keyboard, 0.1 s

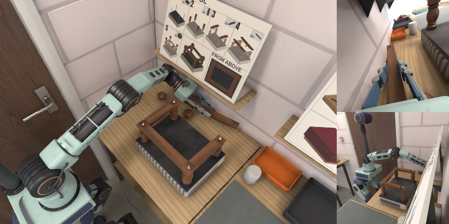R 193 865 690, 75 41 -51, -59 7 -81, 35. Base. Camera 924, 0 79 62, 100 1 0

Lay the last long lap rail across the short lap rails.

> a10 r10 s3 k1 q1 l1 x9
